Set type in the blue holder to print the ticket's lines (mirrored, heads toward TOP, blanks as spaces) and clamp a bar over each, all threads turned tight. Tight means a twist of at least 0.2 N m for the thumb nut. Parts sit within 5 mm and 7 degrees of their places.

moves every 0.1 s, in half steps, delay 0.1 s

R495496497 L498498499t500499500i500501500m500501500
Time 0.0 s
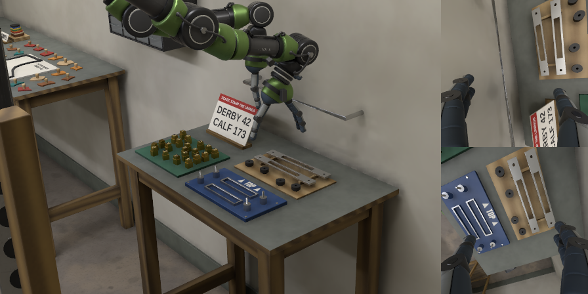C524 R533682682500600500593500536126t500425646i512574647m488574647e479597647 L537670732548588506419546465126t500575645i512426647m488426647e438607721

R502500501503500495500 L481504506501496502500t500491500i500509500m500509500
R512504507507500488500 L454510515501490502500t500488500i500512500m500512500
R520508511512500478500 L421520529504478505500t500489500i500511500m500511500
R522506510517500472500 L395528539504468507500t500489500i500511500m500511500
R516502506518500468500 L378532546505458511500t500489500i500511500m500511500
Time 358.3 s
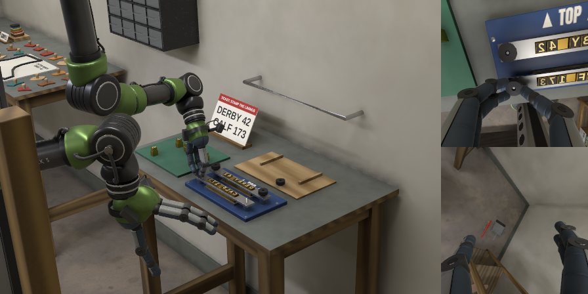C524 R476665510567574492574433491126t500425646i512574647m488574647e367623523 L477711683500600502529502404015t500517644i512483646m488487645e420631633

L501496496526660488500t500478490i500519492
L501498496523656493500
L503498497516644499500m500514495
L505498496510626507500i500520491m500514494
L505498496503604512500t500480491i500521491
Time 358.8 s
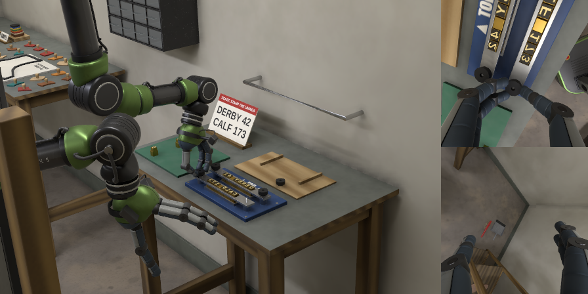C524 R476665510567574492574433492126t500425646i512574647m488574647e367623523 L476711683513598512427517434015t500516643i512482646m488485646e420631632

L507498496499584513500m500515493
L507498496496570514500
L507498494496560514500
L507498494494556516500
L507498494492554517500
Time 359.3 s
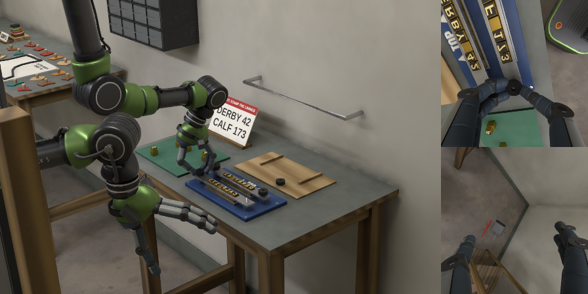C524 R476665510567574492574433492126t500425646i512574647m488574647e367623523 L476711684509599506403511476015t500516643i512482646m488486645e422631633

L507498494492554515500
L504498493493552512500
L504498493495544510500
L502498491497534505500m500512495
L502498491497526503500
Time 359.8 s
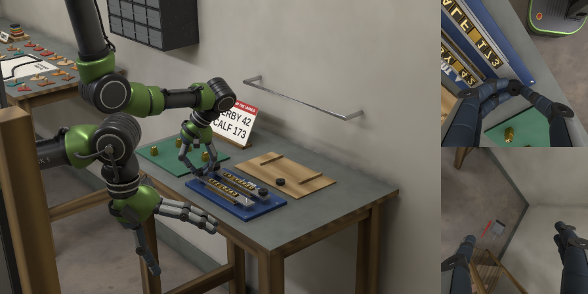C524 R476665510567574492574433492126t500425646i512574647m488574647e367623523 L477711684501600501401501511015t500517644i512483646m488487644e426631634

L502498491498522501500
L500498492498520501500
L500498492498520501500
L500498492498520501500
L500498492498520501500
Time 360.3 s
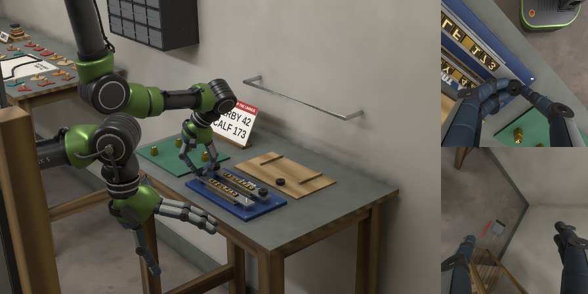C524 R476665510567574492574433492126t500425646i512574647m488574647e367623523 L477711684501600501403500525015t500517644i512483646m488487644e424631633

L500498492498520501500
L500498492498520501500
L500498492498520501500
L500498492498520501500
L500498492498530501500
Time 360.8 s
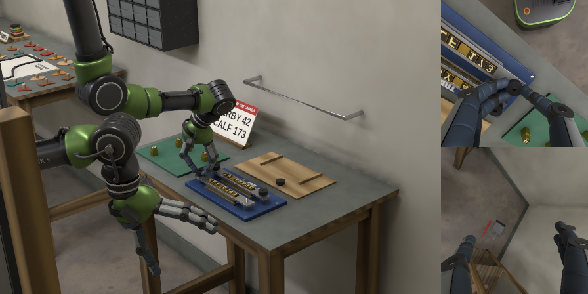C524 R476665510567574492574433492126t500425646i512574647m488574647e367623523 L477711684501600500407500536015t500517644i512483646m488487644e423631633

L500498492498540501500
L500498492499548502500
L500498492501552502500
L498498492500554500500
L498498492500556500500
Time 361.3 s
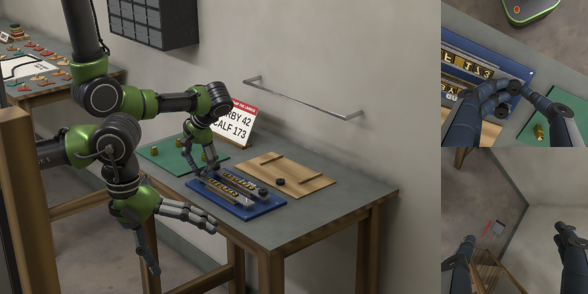C524 R476665510567574492574433492126t500425646i512574647m488574647e367623523 L477711684500600500418500557015t500517644i512483646m488488644e421631631

L498498492498556501500
L498498492499554502500
L498498492499546502500
L498498492501536502500i500520491m500510496
L496498493500526500500
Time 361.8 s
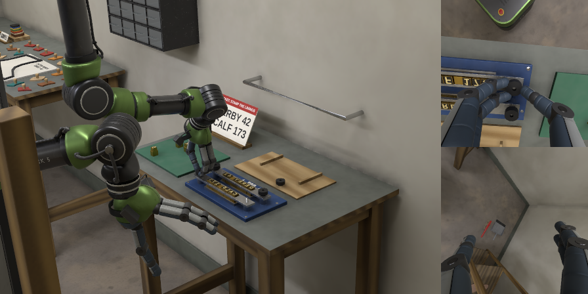C524 R476665510567574492574433491126t500425646i512574647m488574647e367623523 L478711684500600500444500583015t500517644i512483646m488488644e415632627

L496498493500522500500
L496498493498520501500
L496498493498520501500
L496498493498520501500
L499498498500498500500
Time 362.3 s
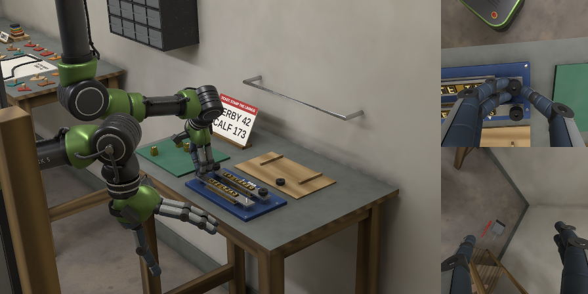C524 R477665510567574492574433492126t500425646i512574647m488574647e367623523 L478711684501600500456500590014t500517644i512483646m488489644e413632626

hold
hold
hold
hold
L497498497501514502500
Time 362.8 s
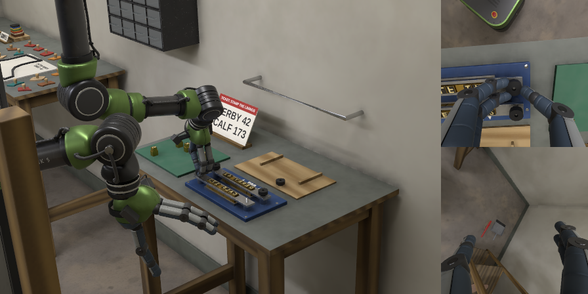C524 R476665510567574492574433491126t500425646i512574647m488574647e367623523 L478711684501600500453500588014t500517644i512483646m488489644e414632627

L496498495501528502500
L496498495501540502500
L496498495499546502500
L496498495498550501500i500521491m500509497
L496498495500552500500
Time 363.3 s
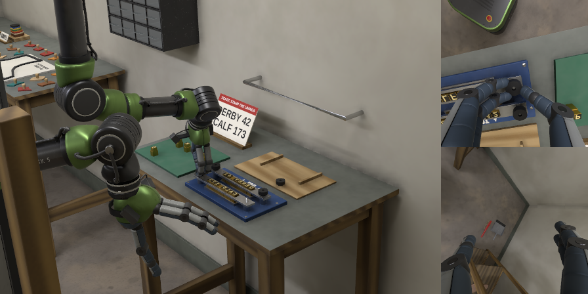C524 R477665510567574492574433491126t500425646i512574647m488574647e367623523 L478711684500600500468500595014t500517644i512483646m488489644e411631625

L496498495500552500500
L496498495500550500500
L494498495501536502500
L493498496501522502500i500523490m500505498
hold
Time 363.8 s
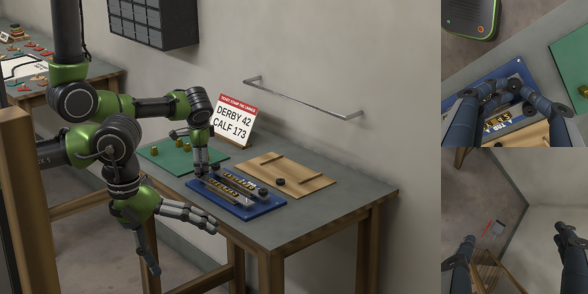C524 R477665510567574492574433491126t500425646i512574647m488574647e367623523 L479710684500600500501500600012t500516644i512482646m488492644e407631623

hold
hold
hold
L491500496500512500500
L491500496500522500500
L491500496500532500500
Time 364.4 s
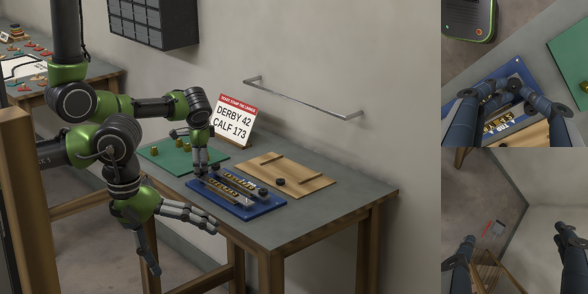C524 R477665510567574492574433491126t500425646i512574647m488574647e367623523 L479711683500600500504500600012t500516644i512482646m488492644e407631622

L491500496501536502500t500480492i500524489m500502499
L491500496501540502500
L491498498501540502500
L489498499501530502500
hold
